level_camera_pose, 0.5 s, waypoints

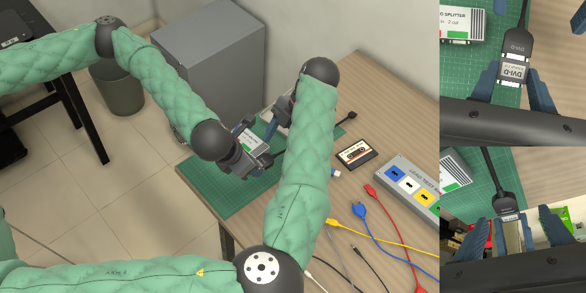R 95 872 643, -42 87 -27, 54 0 -84, 68. L 32 911 617, 42 87 26, 53 0 -85, 39. Camera 1009, -4 80 60, 100 5 0
R524718411458587473554500416068 L508728404542587526553500415039

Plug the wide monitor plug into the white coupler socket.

R531707397458586473554500416068 L515729420547586522543500410029
